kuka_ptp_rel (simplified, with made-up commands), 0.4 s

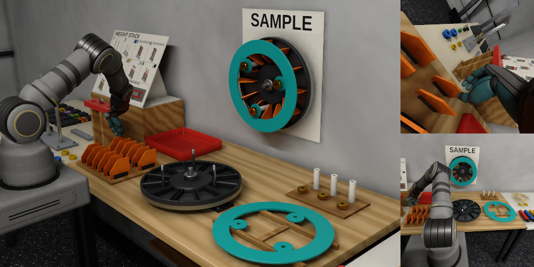R joints 2 55 40 87 -2 21 -75, 511 309 880, 24 -1 -97, 2 100 0, 16, tips 13 25 104, 18 53 105, 3 54 105. Torso joints 576. Base. Camera -351 -1185 1430, 61 73 -31, 76 -65 -4

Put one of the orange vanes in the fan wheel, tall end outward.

PTP_REL {A1 -0.19, A2 2.32, A3 -0.34, A4 -0.50, A5 -0.56, A6 -1.42, A7 -0.82}
GRIP(16.2)
